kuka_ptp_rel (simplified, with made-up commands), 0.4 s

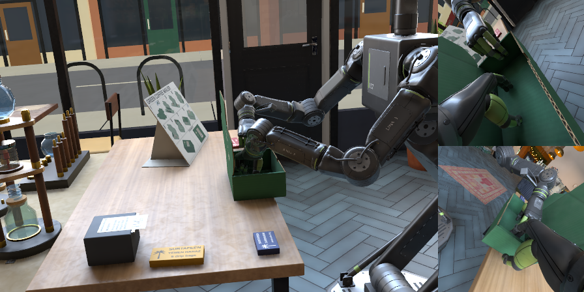R joints 35 27 -23 85 81 -88 -65, 479 -137 831, 3 19 -98, -1 98 19, 32, tips 15 23 124, 24 70 125, 6 70 125, -10 40 66, -21 40 60. L joints 41 16 -41 83 59 -74 -47, 511 17 798, 14 0 -99, -12 99 -1, 67, tips 14 -7 124, 23 -90 125, 7 -89 125, -10 -40 65, -21 -40 58. Torso joints 389. Base. Camera 641 1320 1329, -3 -96 -29, -100 5 -7

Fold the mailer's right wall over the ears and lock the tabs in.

R: PTP_REL {A1 3.95, A2 -0.26, A3 -4.67, A4 4.05, A5 -6.08, A6 -2.93, A7 7.66}
R: GRIP(18.4)
R: SET_thumb({thumb_x 0.2, thumb_y 5.1, thumb_z 0.0})
R: SET_index({index_x 0.0, index_y -5.2, index_z 0.0})
R: SET_middle({middle_x 0.0, middle_y -6.6, middle_z 0.0})
R: SET_ring({ring_x 0.2, ring_y -0.1, ring_z -2.7})
L: PTP_REL {A1 2.89, A2 3.43, A3 2.28, A4 11.54, A5 2.36, A6 -8.43, A7 8.46}
L: GRIP(69.4)
L: SET_middle({middle_x 0.4, middle_y -0.9, middle_z 0.0})
L: SET_little({little_x -0.2, little_y 0.0, little_z 1.0})
